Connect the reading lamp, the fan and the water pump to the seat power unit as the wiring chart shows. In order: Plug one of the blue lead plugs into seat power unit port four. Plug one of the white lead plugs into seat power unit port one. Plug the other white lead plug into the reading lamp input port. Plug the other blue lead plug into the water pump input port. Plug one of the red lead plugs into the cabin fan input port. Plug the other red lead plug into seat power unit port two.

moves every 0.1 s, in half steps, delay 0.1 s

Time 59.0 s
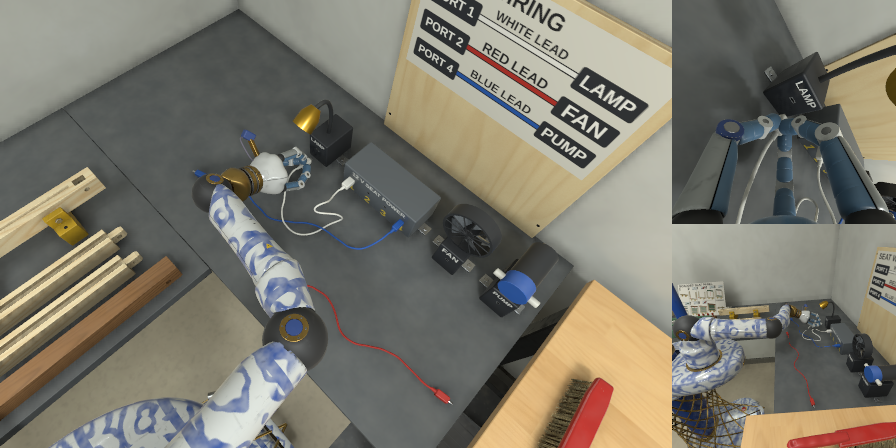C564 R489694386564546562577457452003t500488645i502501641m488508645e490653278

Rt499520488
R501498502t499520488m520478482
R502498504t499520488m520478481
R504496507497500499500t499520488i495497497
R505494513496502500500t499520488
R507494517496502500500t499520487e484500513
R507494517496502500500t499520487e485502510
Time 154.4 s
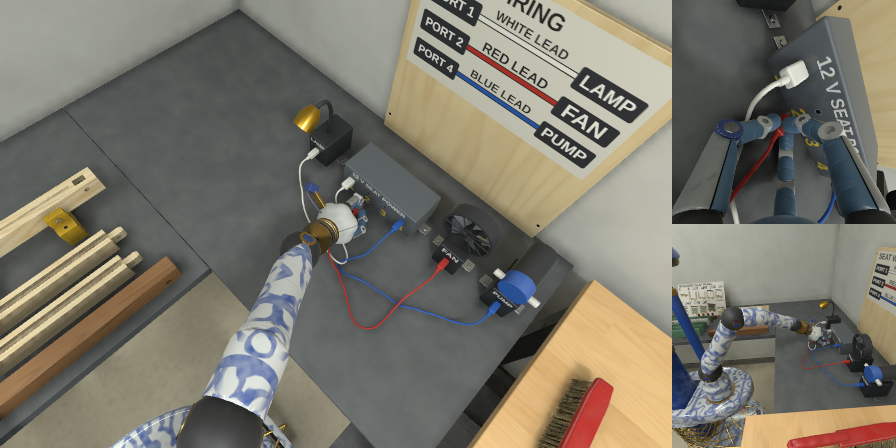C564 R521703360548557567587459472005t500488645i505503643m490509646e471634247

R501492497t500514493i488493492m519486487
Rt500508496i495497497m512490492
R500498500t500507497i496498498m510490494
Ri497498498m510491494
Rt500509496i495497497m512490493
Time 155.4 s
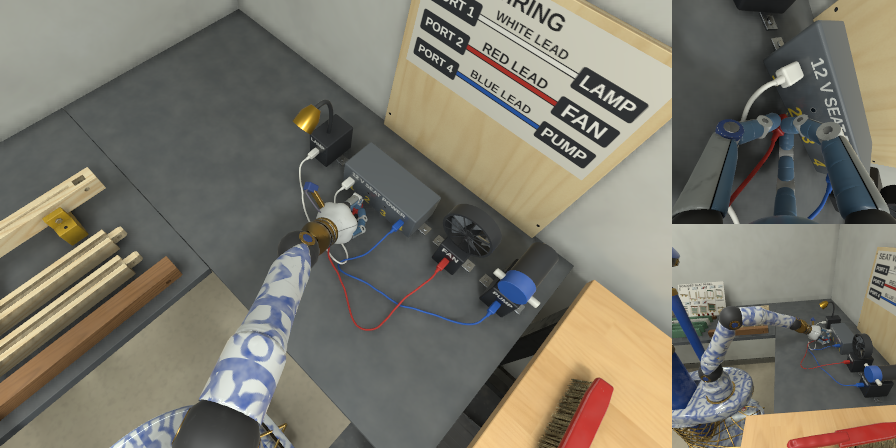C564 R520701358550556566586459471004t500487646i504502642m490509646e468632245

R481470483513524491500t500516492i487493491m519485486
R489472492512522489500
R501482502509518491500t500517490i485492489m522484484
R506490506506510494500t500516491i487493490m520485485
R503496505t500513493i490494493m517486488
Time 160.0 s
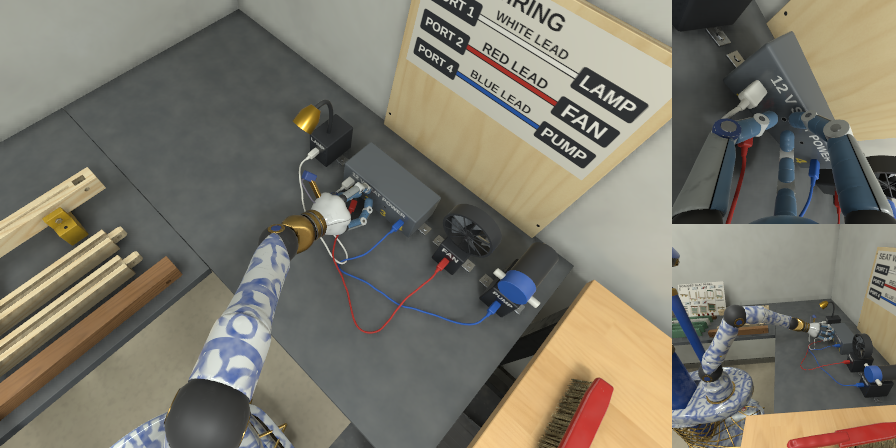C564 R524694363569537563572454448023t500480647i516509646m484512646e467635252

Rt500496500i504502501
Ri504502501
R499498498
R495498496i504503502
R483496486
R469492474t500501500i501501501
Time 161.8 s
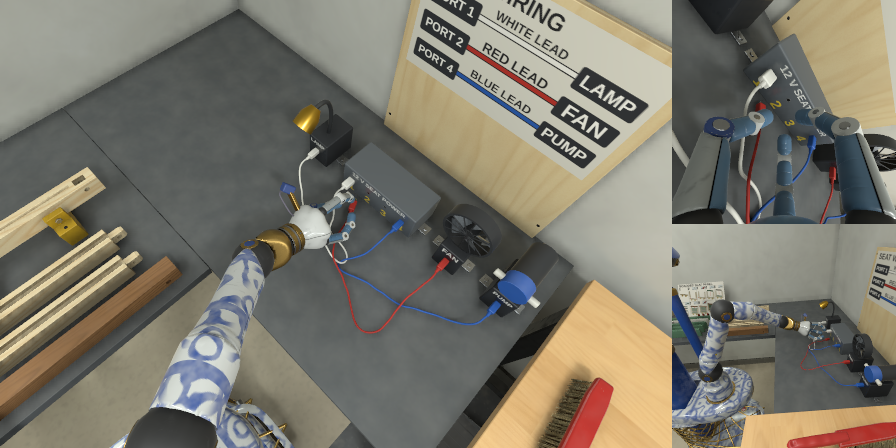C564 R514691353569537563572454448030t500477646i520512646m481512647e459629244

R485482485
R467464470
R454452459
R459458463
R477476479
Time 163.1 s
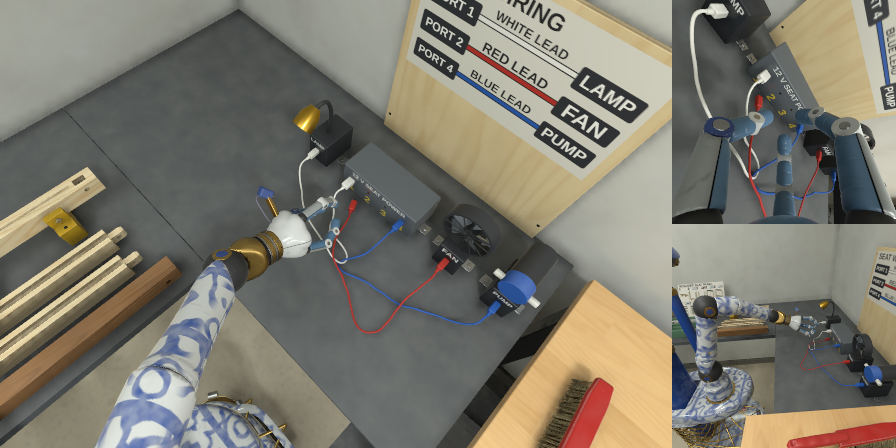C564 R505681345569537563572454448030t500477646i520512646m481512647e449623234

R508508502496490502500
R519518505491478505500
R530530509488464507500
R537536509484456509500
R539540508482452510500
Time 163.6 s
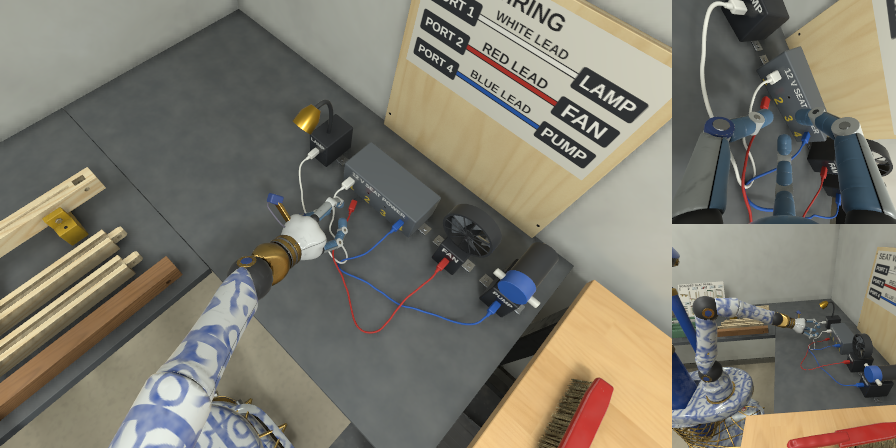C564 R510687347551546573584454470030t500477646i520512646m481512647e453623233

R539540508483452511500
R538536506485456510500
R526524506489470506500
R513512502495484503500
R504504503496492502500
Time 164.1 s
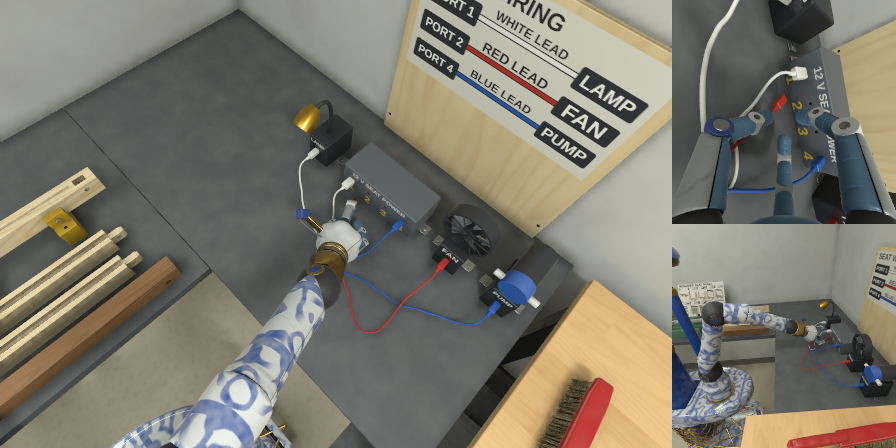C564 R516696349524557579591459502030t500477646i520512646m481512647e464627235

R503502501
hold
hold
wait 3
R501502506
R503504514
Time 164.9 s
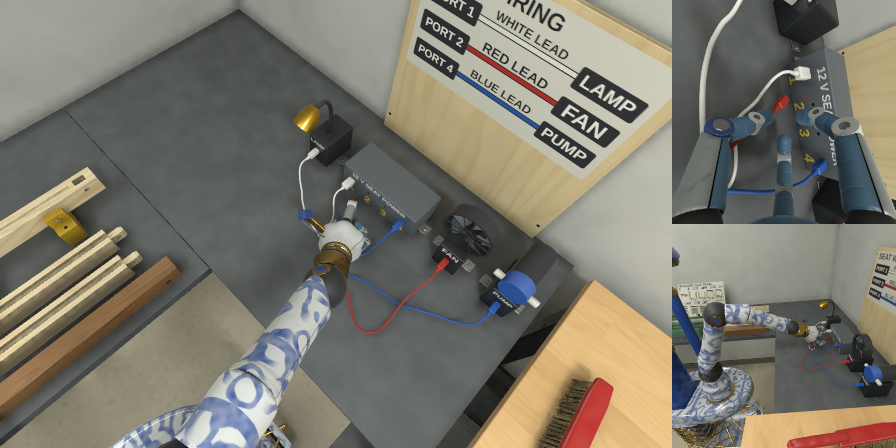C564 R516696349523557579591459503030t500477646i520512646m481512647e464627236

R508512530500502500500
R509518545500506500500
R510522547
R507520537502504499500
R506520524
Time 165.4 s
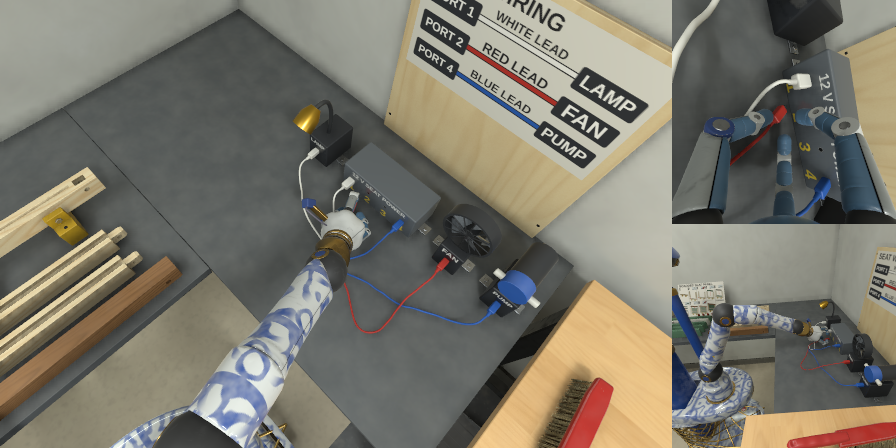C564 R519700358525558578591459501030t500477646i520512646m481512647e467632245

R505518518
R505512509
R502506504
R502506504
Rt500498501m499499500
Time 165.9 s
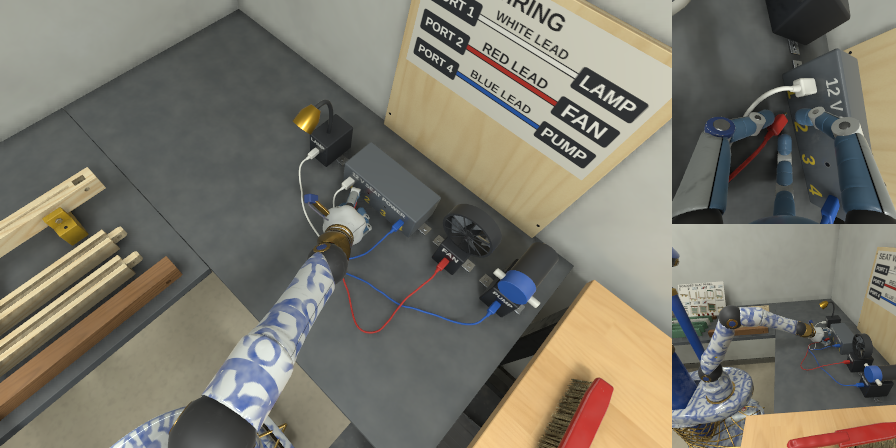C564 R519703361526557578591459500028t500479646i520512646m481512646e469633247

hold
R501506502m498499500
Rt500496502
hold
Rm497499501
Rt500495502
Rt500499502i498499501m500498501
R497506499t500503501i493496500m503497500
R496508497t500504501i494497500
Rt500504500i495497499m504497500
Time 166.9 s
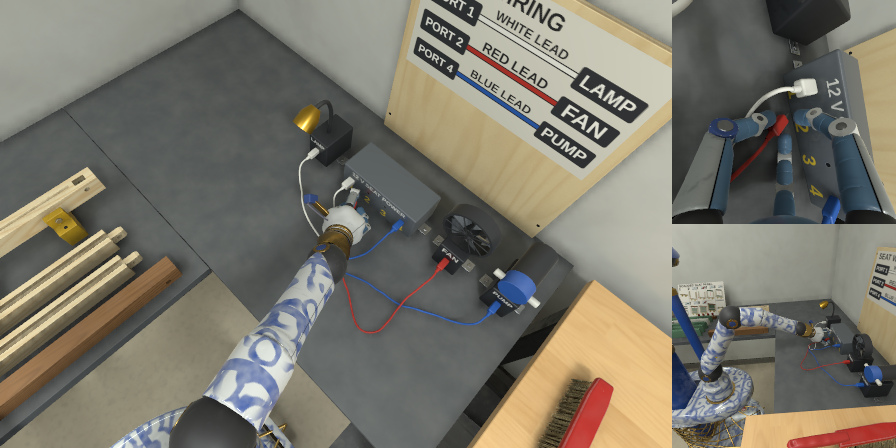C564 R519703361526557578591459500020t500483646i516509647m484510646e469633246

Rt500504500i496498500m503497500
Rm503497500
Rt500505498i493496497m506495497
Rt500515492i481489488m518488488
R500502500t500521488i475486481m525483481
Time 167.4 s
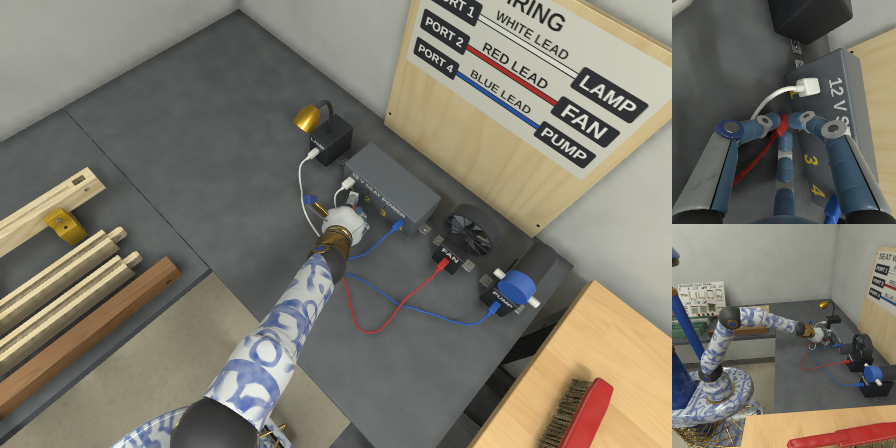C564 R519704361526557578591459500007t500488645i506504643m489510646e470633246

R499494498t500516492i486492490m519486487
R499490498t500510495i492495495m514489491
R500490500t500508496i496497497m511490493
Rt500508496i497498498m510491494
Rt500507497i498499499m509491495
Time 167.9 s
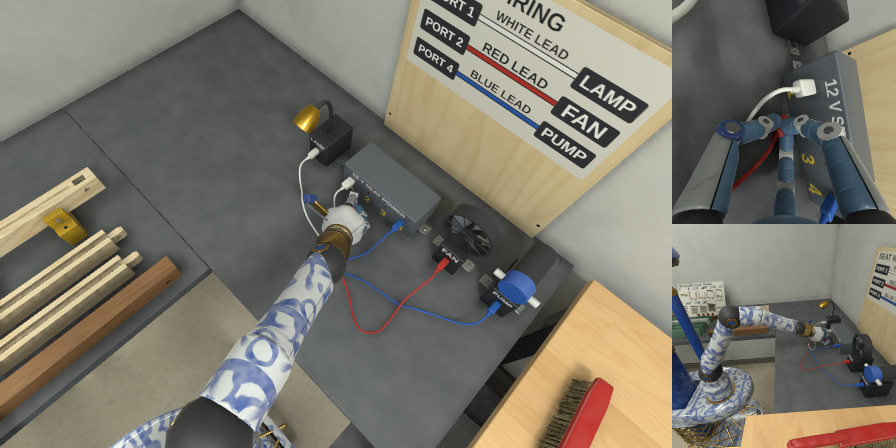C564 R519702361526557578591459500005t500488646i504502642m489510646e468633246

Ri499499499m508492495
Rt500503501i499499500m504493501
Rt500506501m506489500
Rt500508501m504487500
Rt500512498m506484497
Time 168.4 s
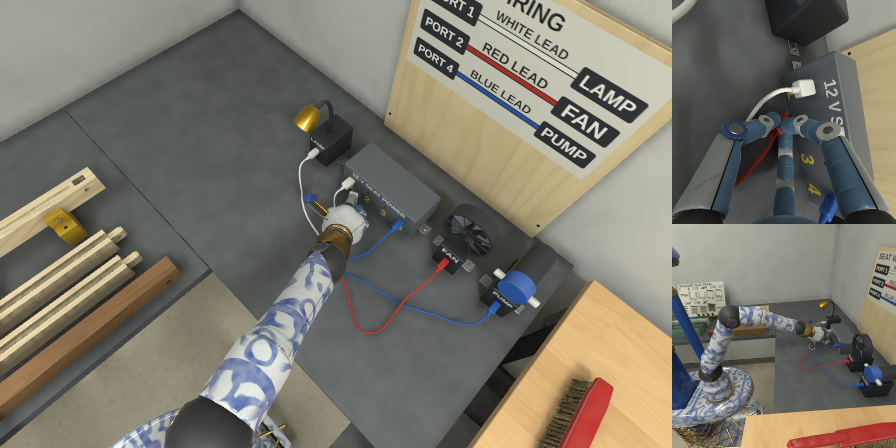C564 R519702361526557578591459500005t500487650i503502642m487509650e468633246

Rt500515494m508484495
Rt500516490
hold
hold
hold
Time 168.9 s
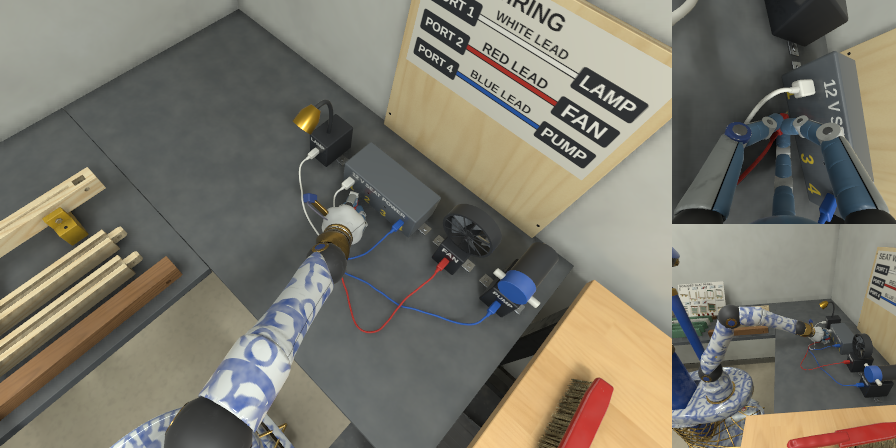C564 R519702361526557578591459500005t500491648i503503642m483508652e468633246

hold
Rt500496499i509504505m506498493
Rt500489499i514507505m502501492
Rt500484498i516509504m498503490
Rt500486498i511506501m495503493
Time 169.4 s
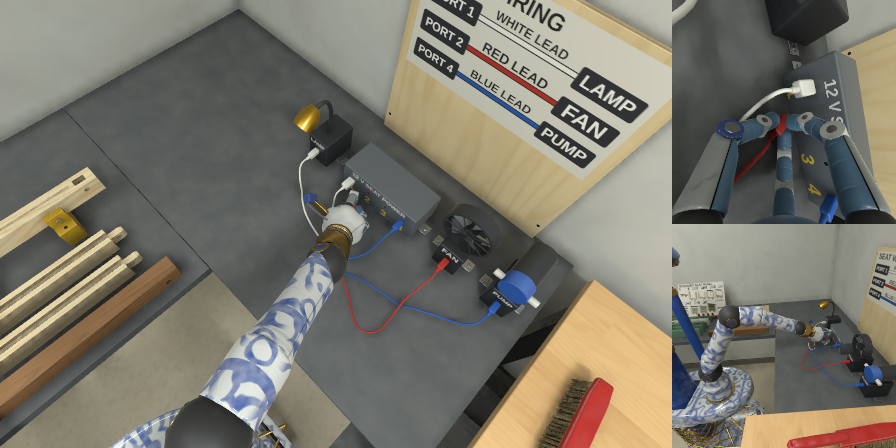C564 R519702361526557578591459500019t500481646i514508646m486509645e468633247

Rt500489498m494503499
Rt500494499m496501503
Rt500497500m498500504
Rt500500501m500500503
Rt500501502
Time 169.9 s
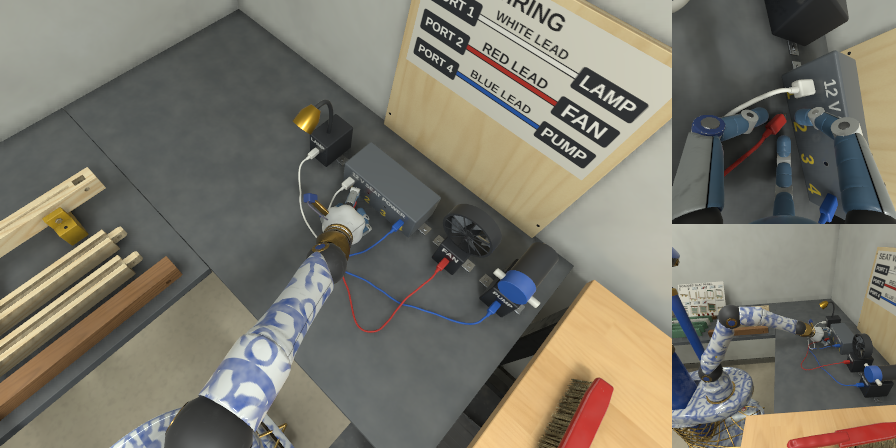C564 R519702361526557578591459500034t500472645i520511646m480512646e468633247

Rt500503502
hold
Rt500503501
Rt500503500
Rt500503500
R500502500
hold
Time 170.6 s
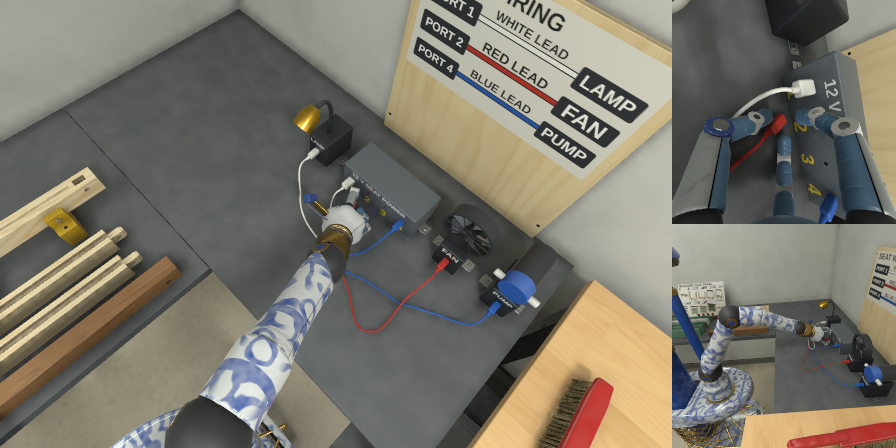C564 R519702361526557578591459500030t500477647i520511646m480512646e468633246

R500504500
hold
hold
Rt500499500
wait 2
R497502499t500504500i496498500m504497500
R495504498i492495500
R496504497t500504500i496498500
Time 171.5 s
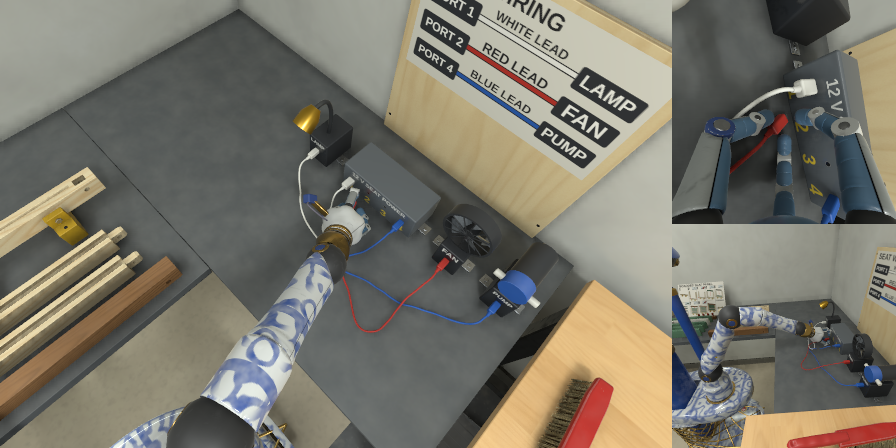C564 R518703361526557578591459500025t500480646i518511646m482511646e469633246

R499504498t500504500i496498500m504497500
R500504500t500503501i497498500
R500504500t500499501i499499500m500499500
R501504502t500511495i484491491m515490491
Rt500521487i472484479m528482479
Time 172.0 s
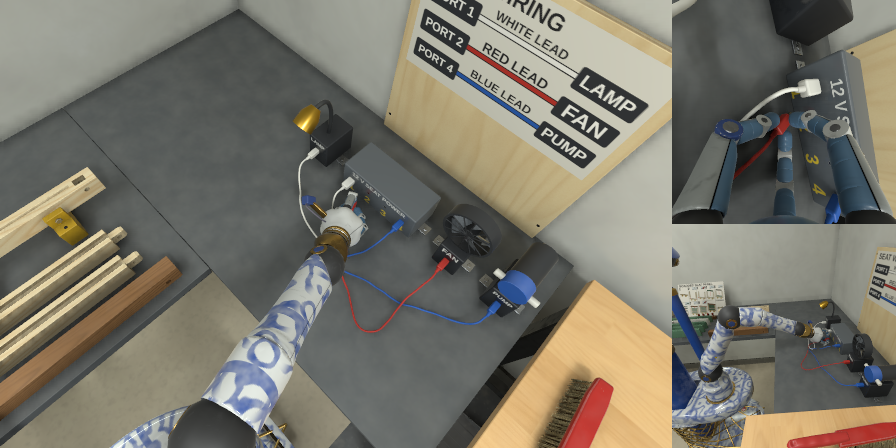C564 R518703360526557578591459500014t500486646i513507646m486509647e469633246

R503496501t500523486i473484478m529481477
R502488499t500519489i481489486m525482481
R500490500t500517490i484491488m523484483
Rt500515492i489494492m519486487
Rt500510496i497498499m510487492
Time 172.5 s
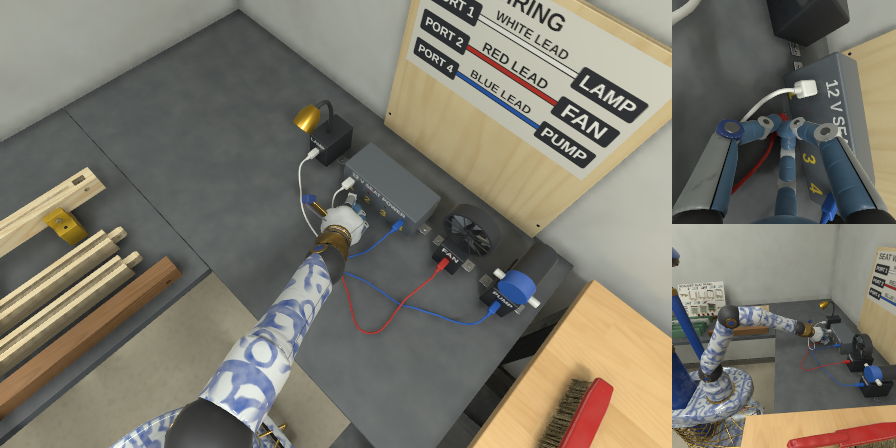C564 R518702360526557578591459500000t500490644i498499638m495510644e468633246

Rt500508496i499499499m508488493
Rt500496502i510506507m495496502
Rt500497502i514507508m495499502
R500496500t500493502i518510508m491502502
R500492500t500491500i516510504m487503501
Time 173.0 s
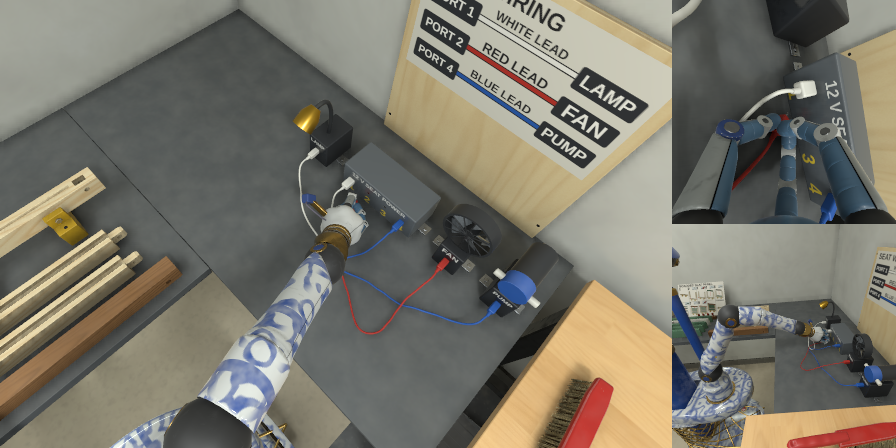C564 R518702360526557578591459500006t500486646i507503644m493510645e468632246

R500488500t500492500m485504501
R500490500m487502501
R498492501t500497500m493499501
R500496500t500499500m500498500
Rm503498500
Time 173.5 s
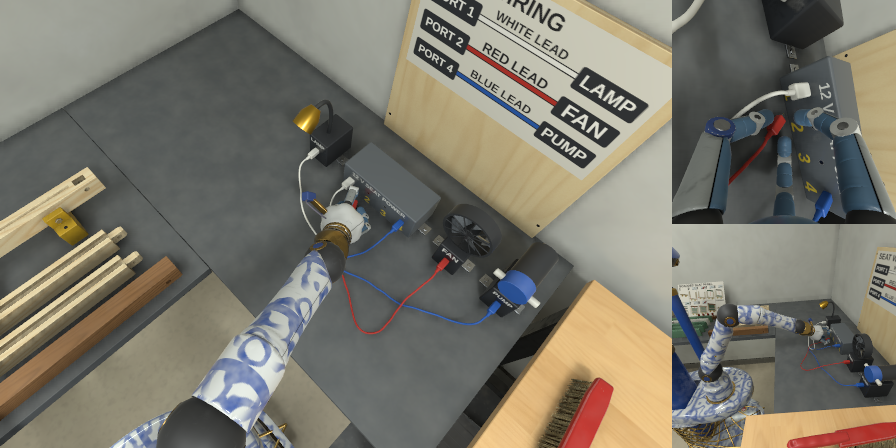C564 R518700361526557578591459500031t500477646i519511646m477513647e466632246

hold
hold
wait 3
R502502499
R502504499500498500500
R504512500500496500500
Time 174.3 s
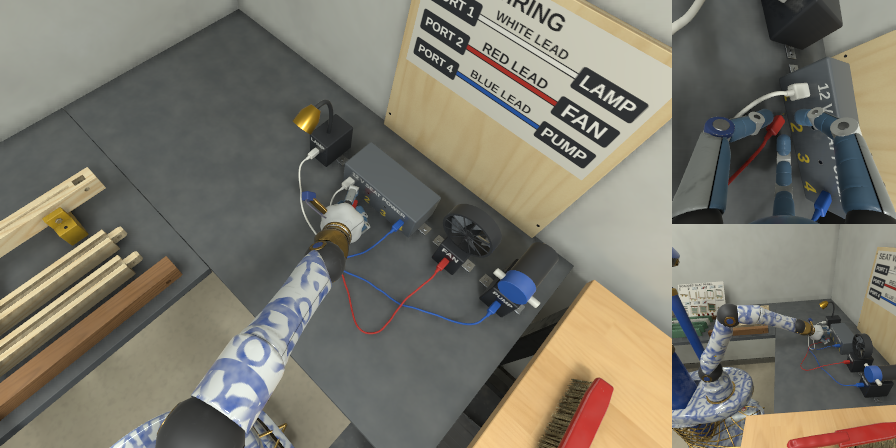C564 R518700361526557578591459500029t500477646i519511646m480511646e467632246

R507516501500494500500
R505514502
R503506501501496502500
hold
R503502501
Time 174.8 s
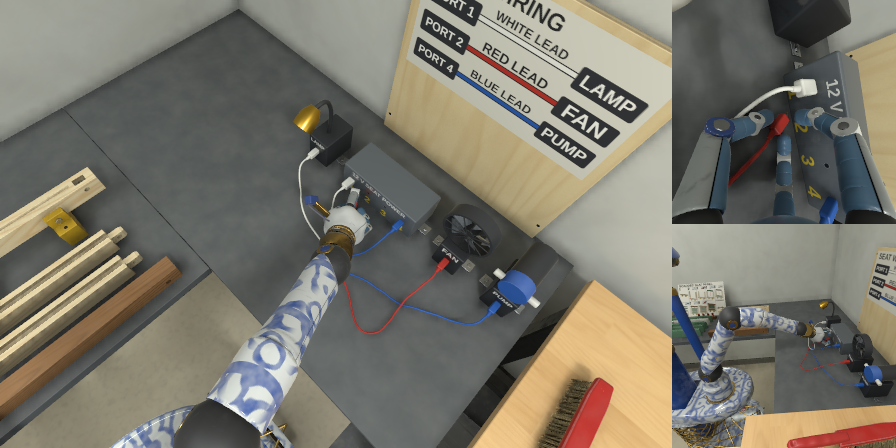C564 R519703361522557579591459504028t500478646i519511646m481511646e471634245

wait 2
R500502500t500499501
hold
Rt500498501m499500501
hold
Rt500502500i498499500m501499500
R501504502t500505500i496498500m504497500
R503506501
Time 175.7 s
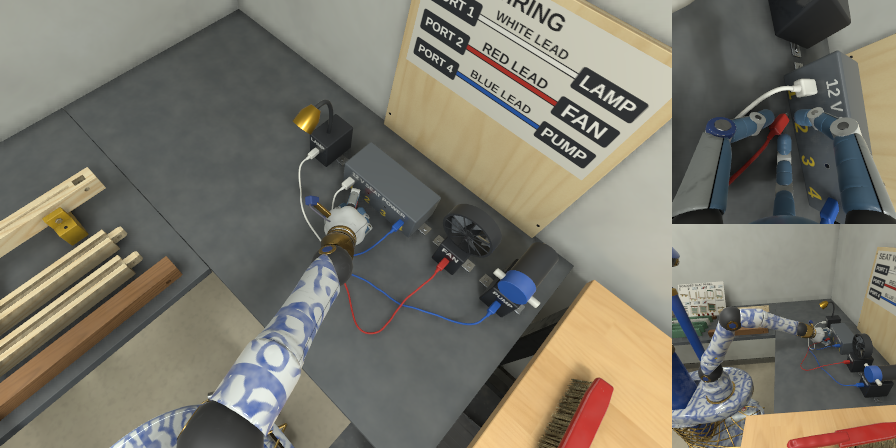C564 R519703361522557579591459504025t500480646i518510646m483511647e471634245

R503506501t500505500i496498500m504497500
R500506500t500504500i496498500m504497500
R500508500i496497500
R501508502t500511495i486492492m514490492
Rt500521488i474485481m527482480
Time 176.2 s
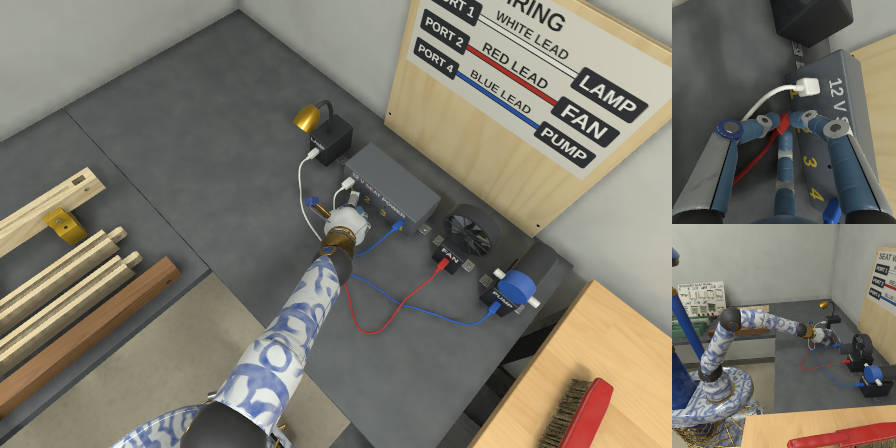C564 R519704361522557579591459504011t500487646i510506645m488510647e472634245

R503504501t500522487i476486481m527481478
R502498499t500517490i485491489m522483483
R502492499t500514492i488493492m519485486
R502492499t500513493i491495494m517486488
Rt500510495i495497497m513488491
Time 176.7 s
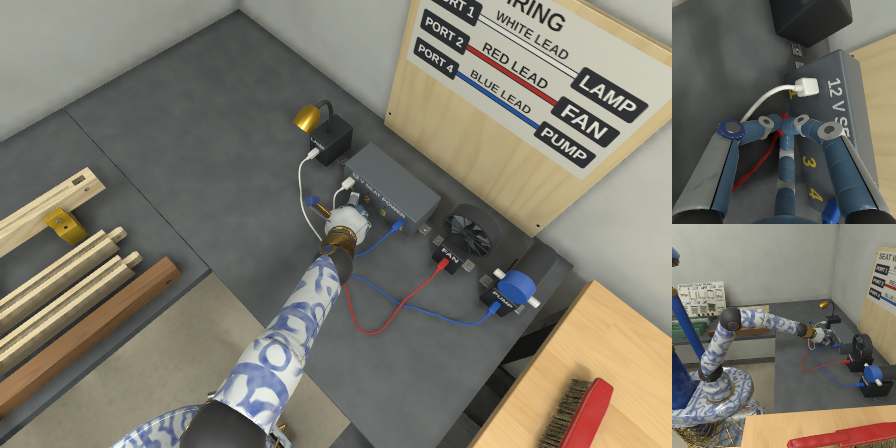C564 R520703361522557579591459504004t500489645i504502641m490510646e472634245

Rt500507497i499499500m509490494
Rt500506497
Rt500506497i500501501m508491495
R497498499t500505498i501501501m507492496
R494494494m506492496
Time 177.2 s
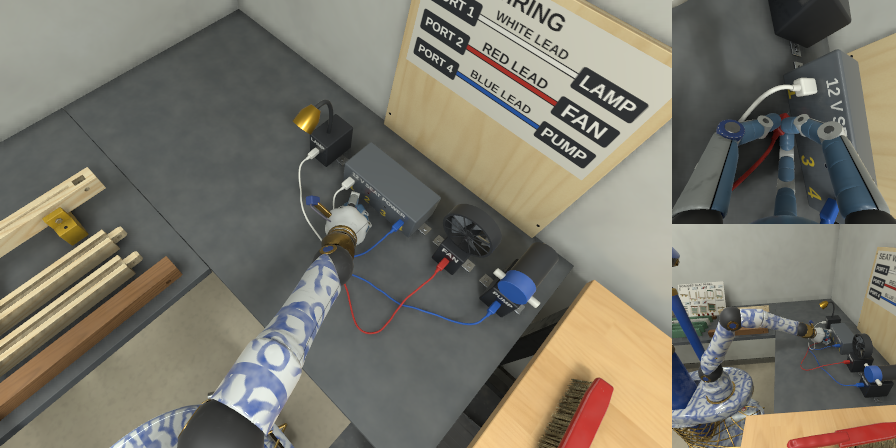C564 R519703361522557579591459504006t500487646i505502642m490510646e471634245

R489488488502508499500t500505498i502501501m505492496
R486482483504516498500t500505498i502501501m504493497
R484480484504530495500t500503499i503502502m503494498
R490482485508544493500t500504499
R489478488511550494500t500504498i501501501e405484527
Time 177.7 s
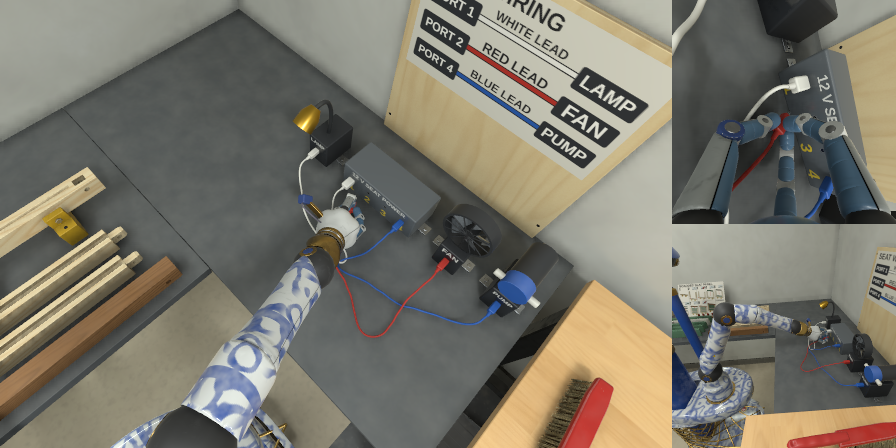C564 R517698357539553575589457484009t500486647i508504644m489510647e459629245

R495478487512552493500e422494525
R501484493508544493500t500504498i501501500
R505492502504532495500t500503499i501501501m503495498
R507496505504520498500
R505498504t500504498
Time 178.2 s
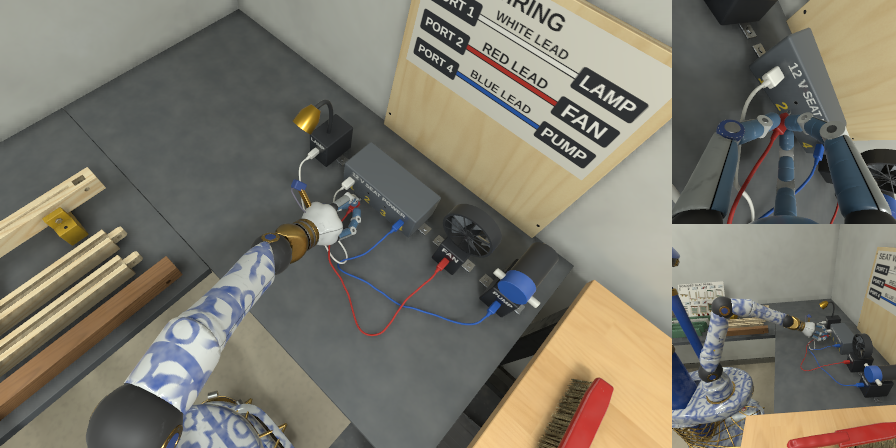C564 R518694356563546562577456454010t500486647i509505645m489510647e448629251

R504498503t500504498
Rt500503499i501500500m502495499
R503500501
hold
Rm502496498
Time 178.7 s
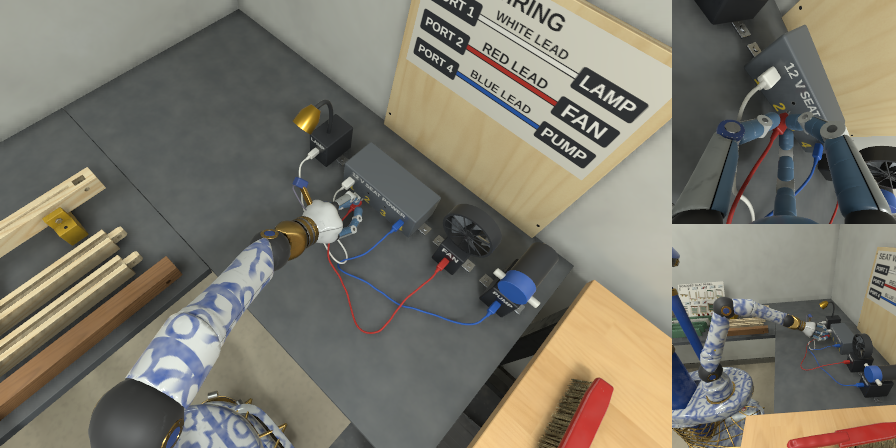C564 R519694356564546561576456453011t500486647i510505645m489510647e448630251

Rt500503499i501501500
Rt500502499i501501501
Rm501497499
Rm502497499
Rt500503499
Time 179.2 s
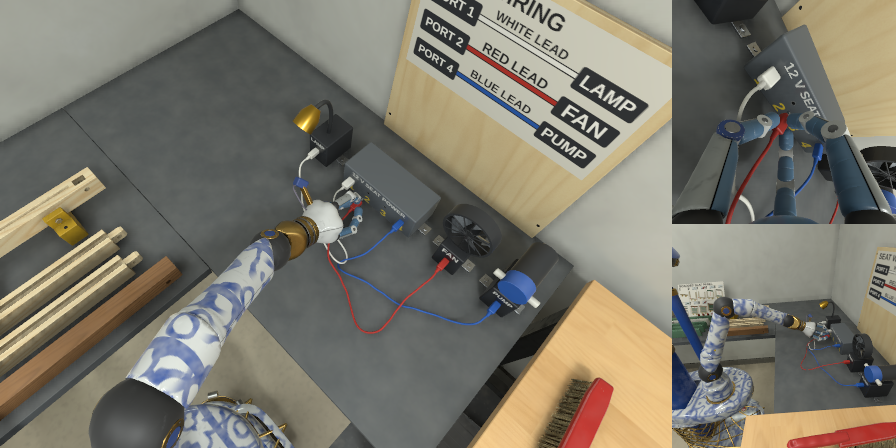C564 R519694356564546561576456453012t500486647i511506646m488510647e448630251

Rt500504498i498499499m504496498
Rt500507497i494497497m508493496
Rt500509496i492495495m510492494
Rm510491494
hold
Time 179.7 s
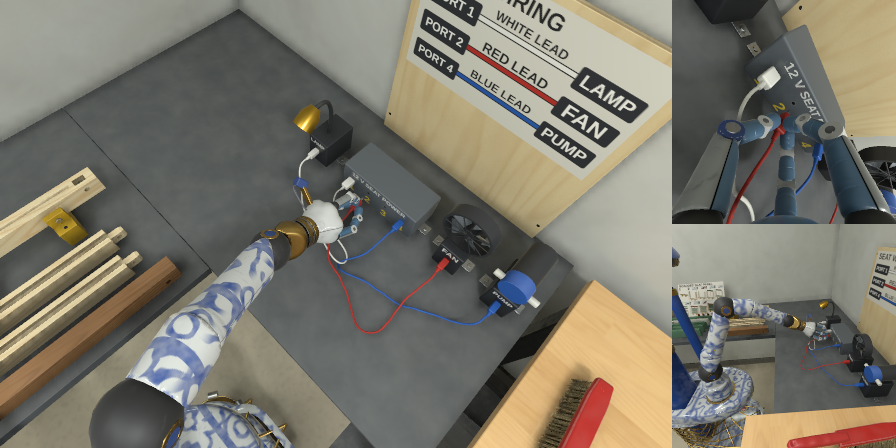C564 R519694356564546561576456453006t500487646i505503643m491511647e448630251

Rt500509496m509490494
Rt500510495i496498498m511488493
Rt500512494i494497497m512487491
hold
Rt500511494i495498497
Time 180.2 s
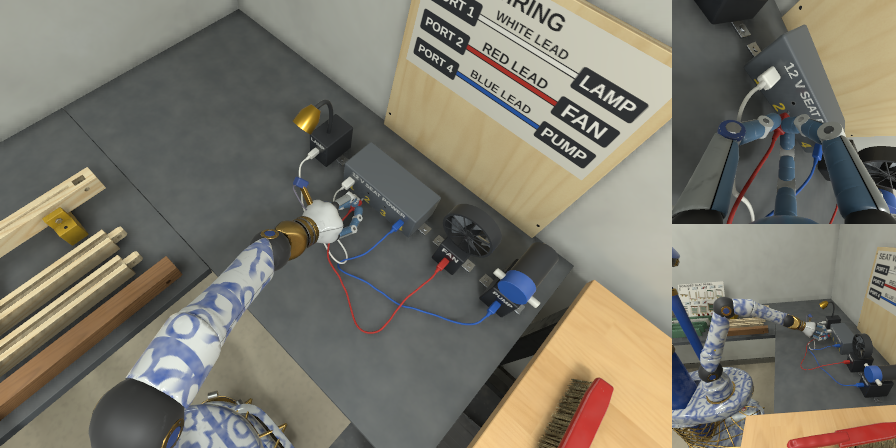C564 R519694356564546561576456453005t500487646i504502643m491510647e448630251

R501500502500502500500i496498498m511487492
R503500505t500511495i496499498
R509498511500502500500m510487492
R512498514502504499500
R509500513i497499498
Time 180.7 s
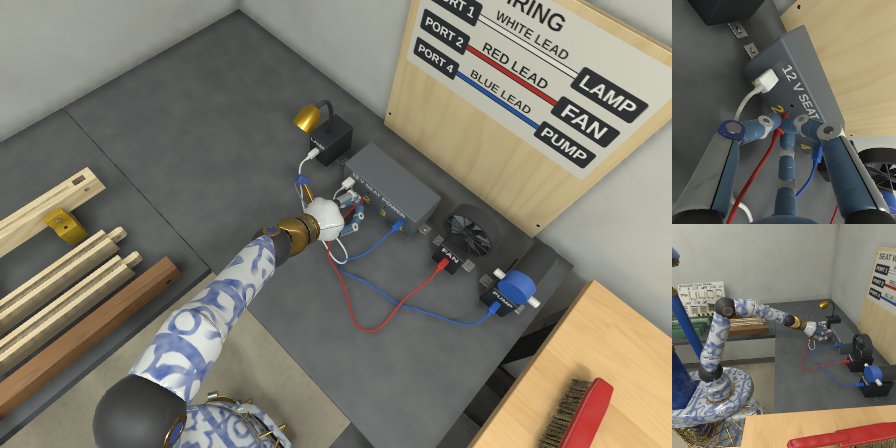C564 R520694358566545560575456451005t500487647i504503643m491510647e449631254

R505498509
R504498503t500510495i498500499m509487493
hold
hold
hold
hold
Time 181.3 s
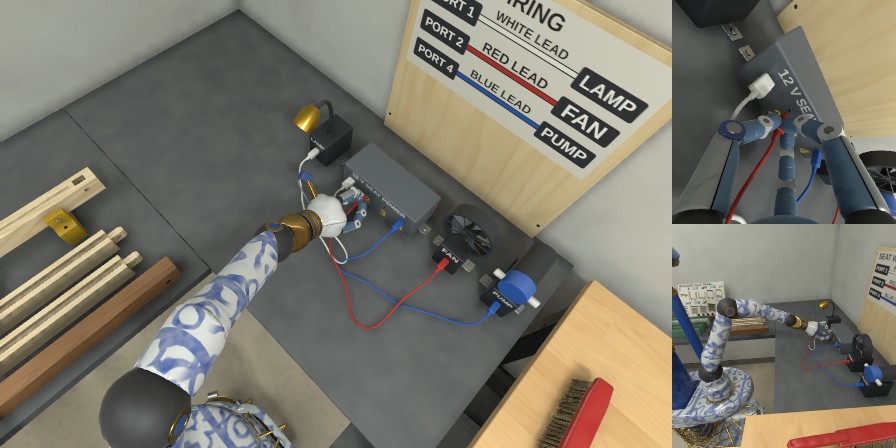C564 R521694360566545560575456450005t500487647i505503643m491510647e449632255

R501500502
hold
R504500503
Rm508486493
R504498503
Rm509485492
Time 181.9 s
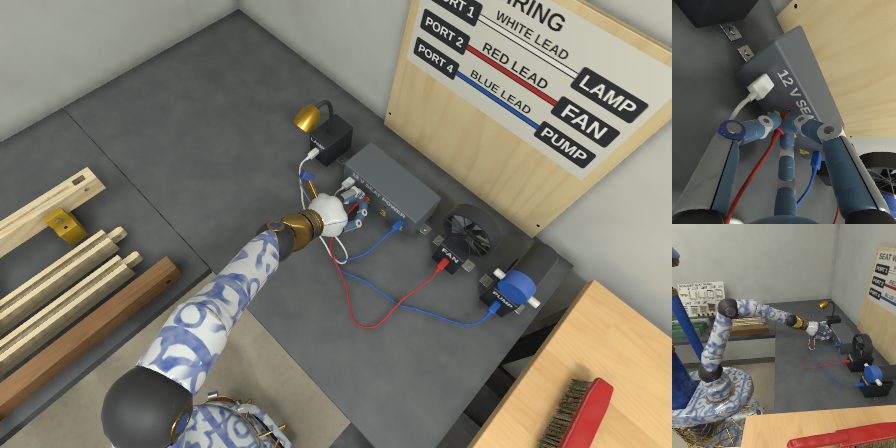C564 R522694360566545560575456450005t500487647i504503643m490510647e450632255

R502500504i499500500m509486493
hold
R500500500i498500499m509486492
Rt500512494i497499499m511485491
hold
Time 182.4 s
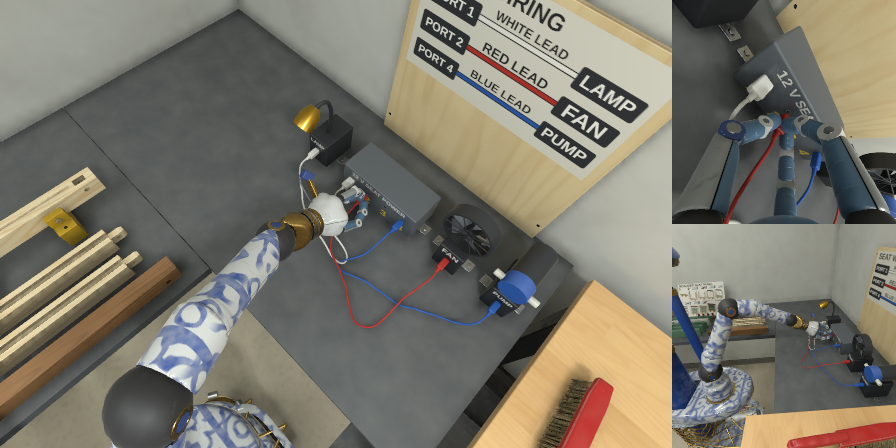C564 R522694360566545560575456450005t500487647i504503643m490510647e450632255

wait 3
Rt500511494i498500499m510485492
Rt500509495i501501501m508486493
R501500502i501502501
R504500503t500510495
Ri500501500m509486493
R504500503t500513493i494495495m511486491
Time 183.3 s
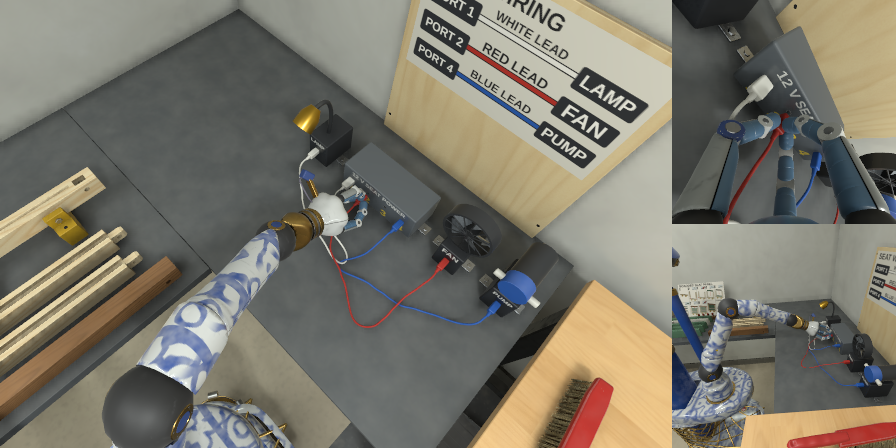C564 R522694360566545560575456450006t500487647i505504644m490509647e450632255

R505500504t500515493i492494494m513485490
Rt499516492i492494494m515483488
R505500504t499517491i492495494m516482487
Rt499517491
R500500500t499516491i493496495m516483487
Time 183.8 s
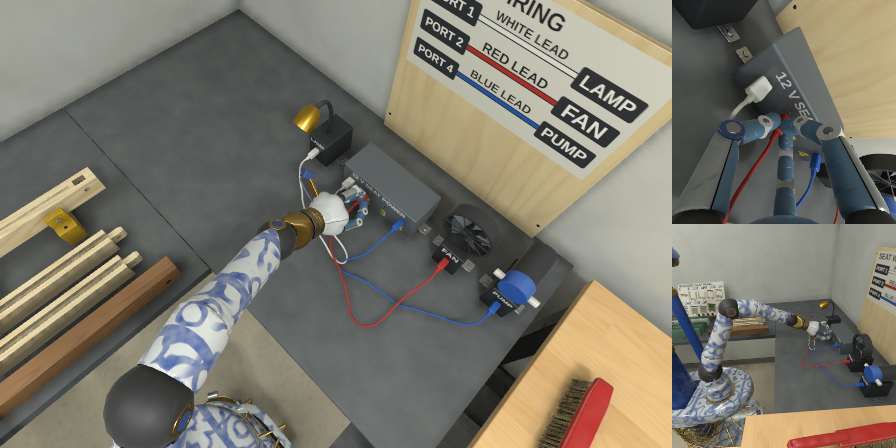C564 R522694361566545560575456450004t500487647i503502642m489508646e450632256

Rt499516491
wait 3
Rt499517491i494497497
Rt499513493i499499500m513485490
R503502501t499513493
R504502503t499515492i497498498m515484489
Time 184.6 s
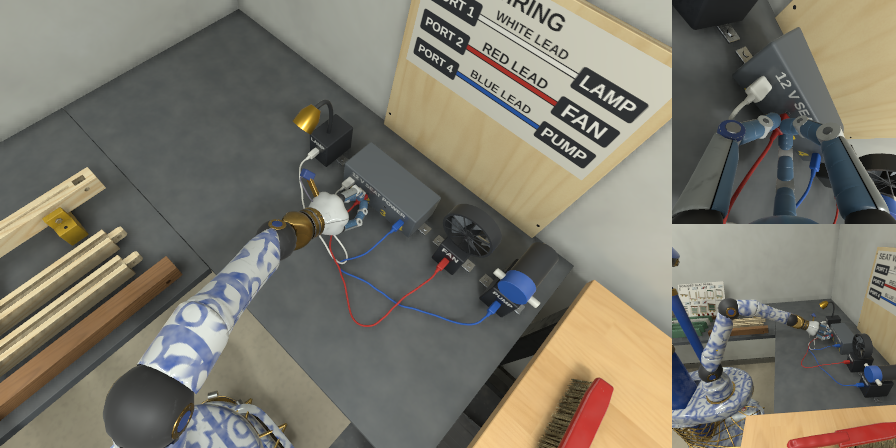C564 R522694361566545560575456450004t500487647i503502642m489509647e450632256

R507502505t499517491i495497497m516483487
R510502510t499517491i494497497m517483487
R514504513t499517491
R514506513t499517491
R514506513t499517491i496498498
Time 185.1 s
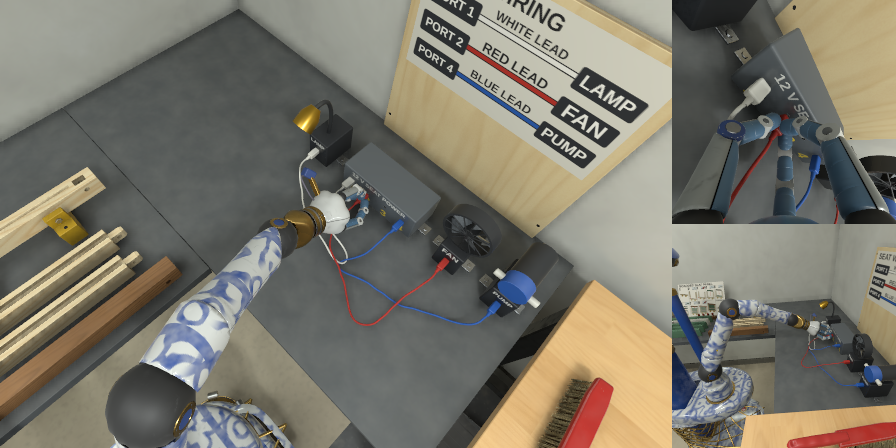C564 R523694361566545560575456450004t500487646i502502641m489508647e451633257

R514506513t500515492i493495495m519488488
R512506509
R507506505
Rt500517491i492494494m520486486
hold
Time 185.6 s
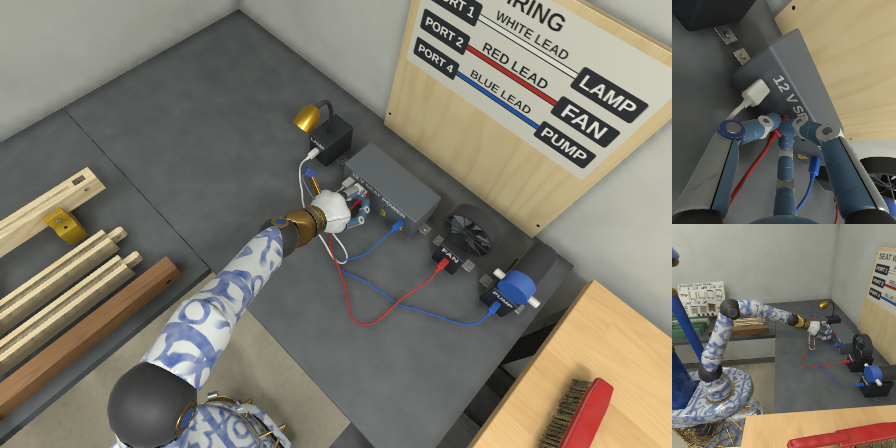C564 R523694362566545560575456450003t500487646i501502640m489509646e451633257

hold
R507504505
hold
R509504504
hold
R513504507
R515504510
R515506510
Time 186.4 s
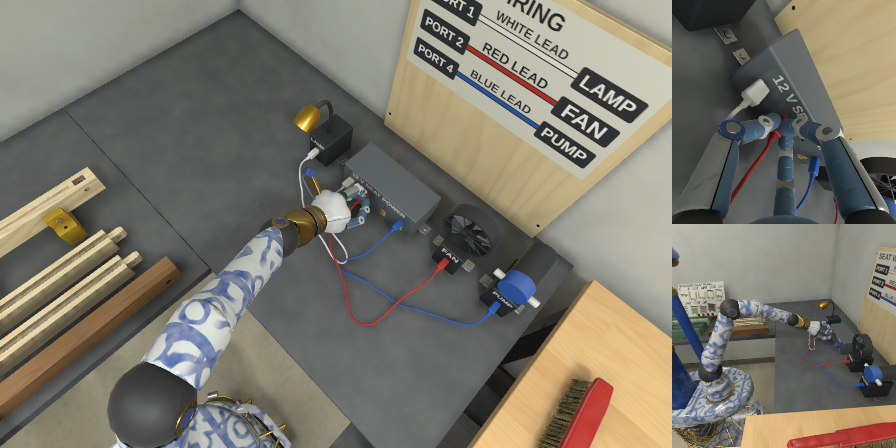C564 R523693362566545560575456451003t500487646i501501640m489509646e451633257

Rt500518490i492494494m521485485
R509504504i491494494m521484485
R505504502
hold
R505504502
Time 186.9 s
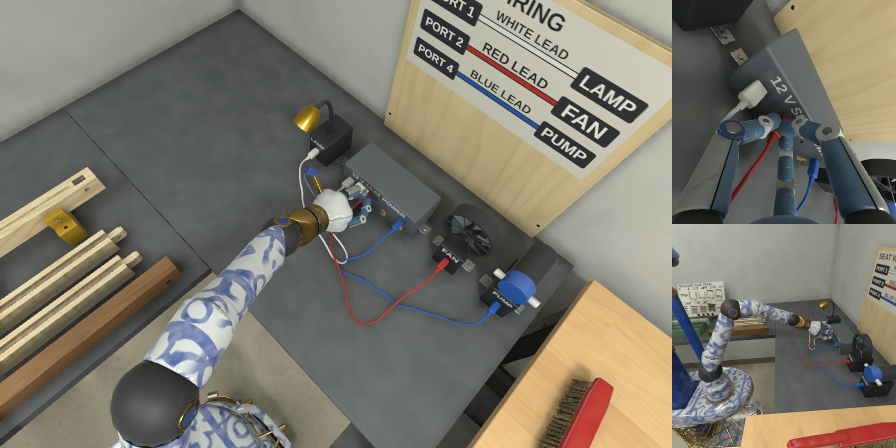C564 R524694362566545560575456451003t500487646i501501640m490509646e451633257

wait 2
R502502499
R501502497m520484486
R501502497
R501502497
Rt500516491i491495493m518484486
